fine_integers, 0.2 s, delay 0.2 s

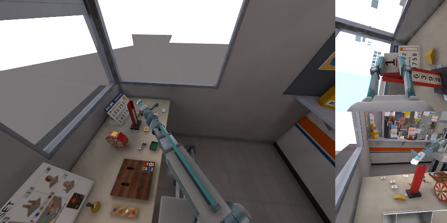R 716 470 1035, 81 59 -6, 14 -29 -95, 35. Camera 38 179 1597, 73 8 -68, 11 -99 0
71643,46971,103549,-16376,5293,-9539,3483

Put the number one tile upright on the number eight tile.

70812,51849,108034,-15135,5164,-5838,2196
